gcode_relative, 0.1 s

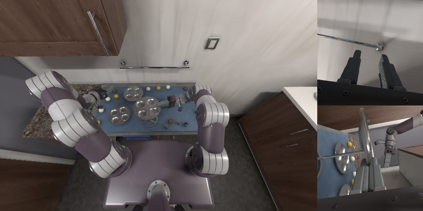R 431 2 1083, -27 96 0, -1 0 100, 5. L 541 363 1148, 88 -33 -34, 34 94 -2, 36. Base. Head 0 57. Camera 14 1 1729, 54 0 -84, 0 -100 0

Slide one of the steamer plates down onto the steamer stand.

T1 G91 G1 X-0.3 Y-0.3 Z-8.2 A0.0 B0.0 C0.0 S0.3
